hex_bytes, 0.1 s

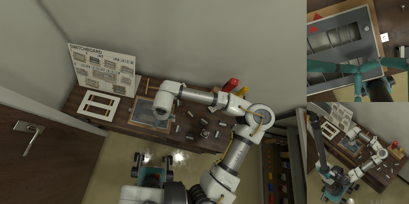R 41 803 190, 1 100 -1, 50 -1 -87, 3, tips 0 -7 166, 7 4 167, -8 5 167. Base. Camera 862, 0 93 36, 100 0 0

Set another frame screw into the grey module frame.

7336DB805807804619FFF800800800800800800800800800800800800
